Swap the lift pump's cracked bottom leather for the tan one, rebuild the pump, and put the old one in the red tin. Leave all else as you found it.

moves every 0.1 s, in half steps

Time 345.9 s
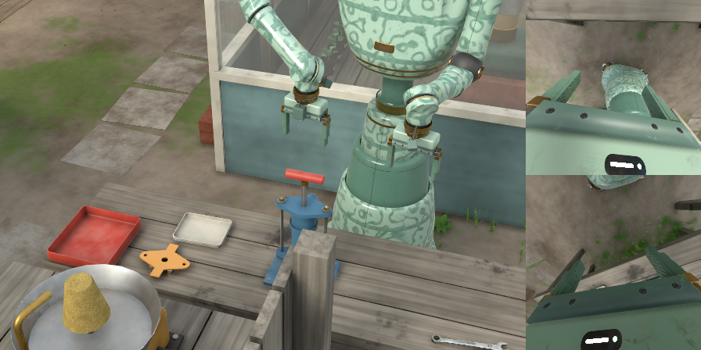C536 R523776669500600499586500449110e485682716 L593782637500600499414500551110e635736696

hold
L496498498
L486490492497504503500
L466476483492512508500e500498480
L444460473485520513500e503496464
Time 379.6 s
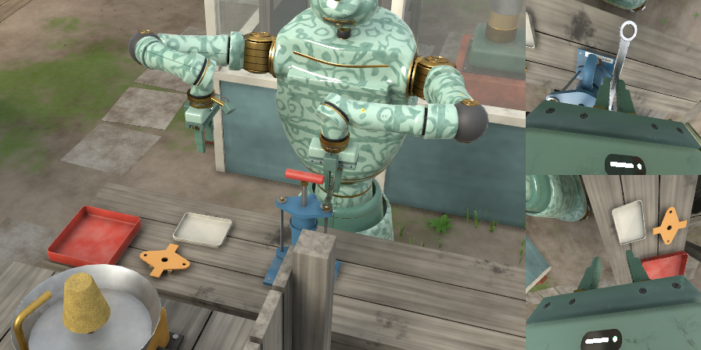C536 R457761640500600500467500406044e415718698 L536763596500600500596500472013e608711590

L506498507500506500500
L504496517
L504486521
L502476520
L503472514
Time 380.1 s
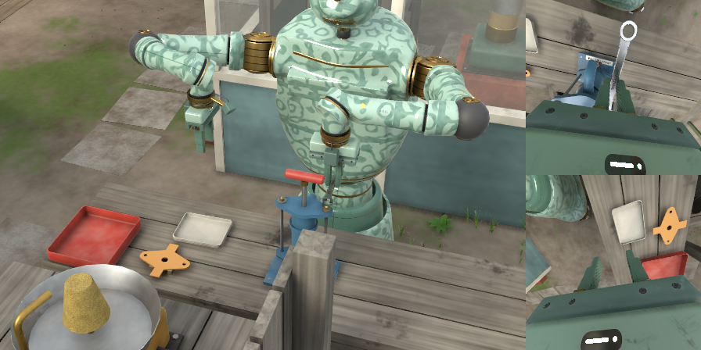C536 R457761640500600500467500406044e415718698 L537761600500600500595500469013e608709590

L501476507
L501484503
hold
hold
hold
L512500492
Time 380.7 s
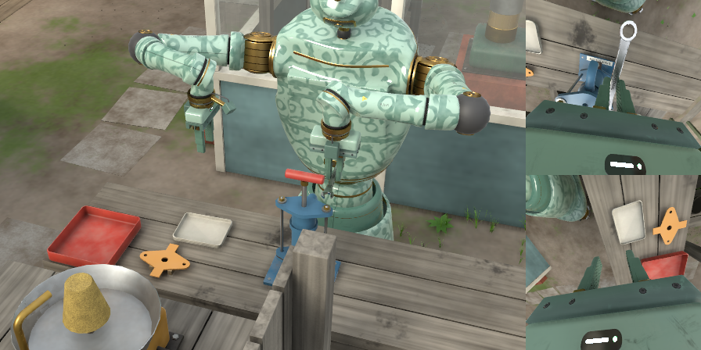C536 R457761640500600500467500406044e415718698 L537758601500600500595500469013e608707591

L528500480
L554502460
R503498499 L576504446
R512492488 L585508439500502500500
R524482471 L585514439
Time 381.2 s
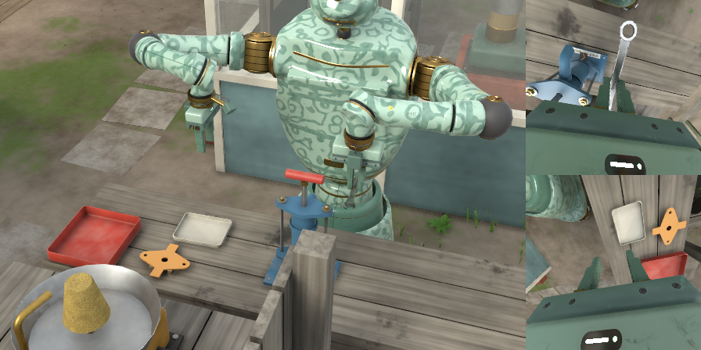C536 R458760639500600500467500406044e415718696 L551759590500600501595501469013e624711592

R540468448 L578536447
R555458430 L567562457
R562454418 L543586475
R563452416 L523598493
R563452416 L507604505
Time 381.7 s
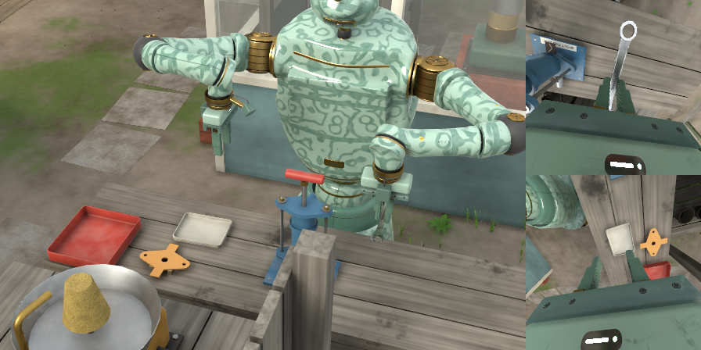C536 R471750621500600500467500406044e423710673 L566776580500600501595500469013e636725594

R563452416498498499500 L500606511
R563452416 L498606510
R564454419 L498606510
R567456420498500499500 L499606508
R575462424498500499506 L499604508
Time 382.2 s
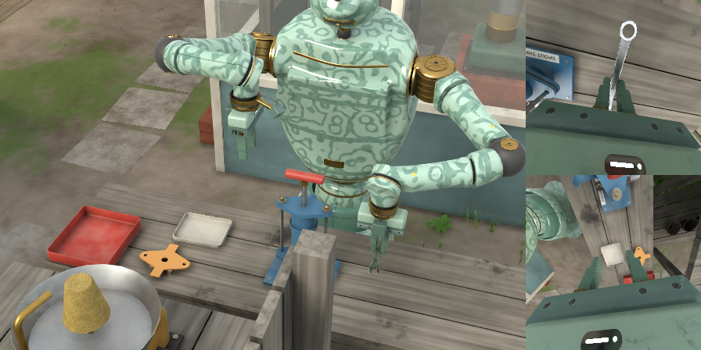C536 R487738600500600501468501405044e442700653 L565804582500600501595500469013e636741595

R586472433 L499588506
R596486444 L499570502
R600500456498500499500 L499546502
R596514465 L499530502
R571534477 L500512500
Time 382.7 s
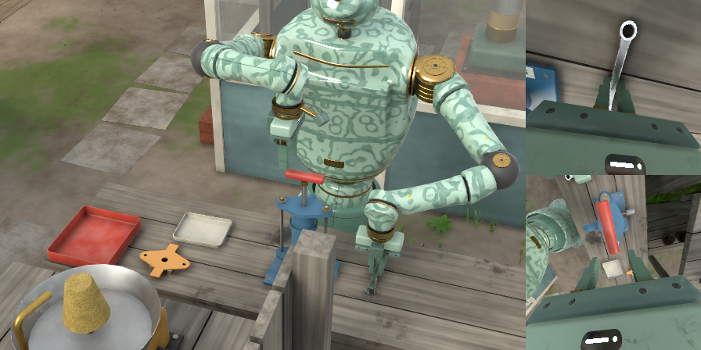C536 R512735586500600501468501405050e465697639 L565821583500600500595500468013e635751597

R546548485 L499504502500502500500
R523552493
R512544497 L499500502500500500500
R505526498
hold
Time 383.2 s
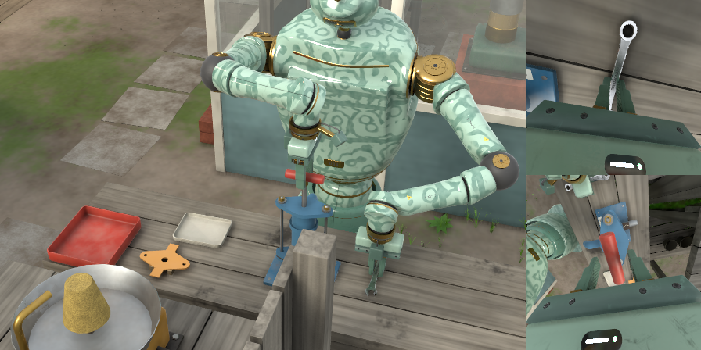C536 R519746583500600500468500405050e469704635 L565822583500600500595500468013e635751597

hold
R499498502
hold
hold
R499498502
hold
R499498502
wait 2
R499498502500500500466 L500500500500500500521
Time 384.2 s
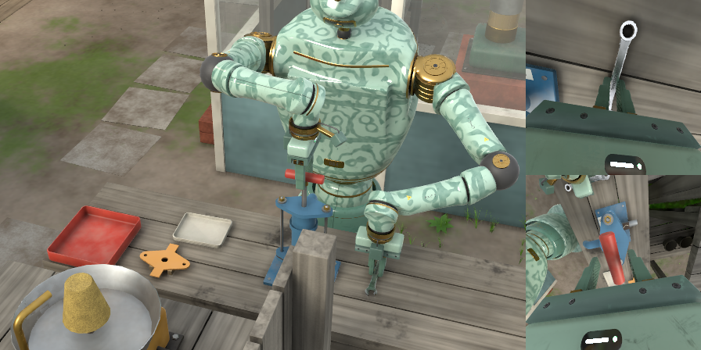C536 R518746583500600500468500405048e469704635 L565822583500600500595500468013e635751597

hold
hold
hold
hold
R500500500500500500495
hold
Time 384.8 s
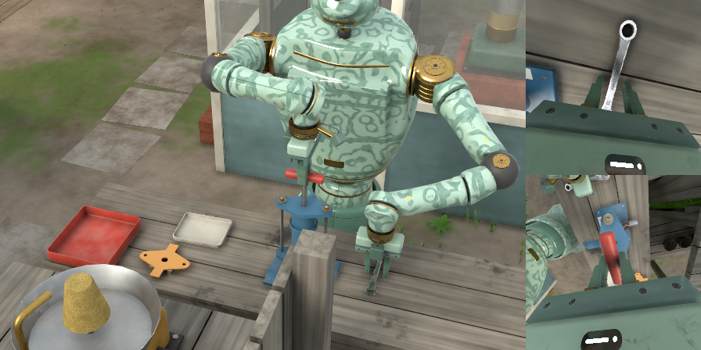C536 R518746583500600500468500405021e469704635 L565822583500600500595500468033e635751597

hold
R502500501500508500500 L499492502
R502500501500524500500 L499478502
R499500502500546500500 L499452497500506500500
R499500502500568500500 L499424493501516503500
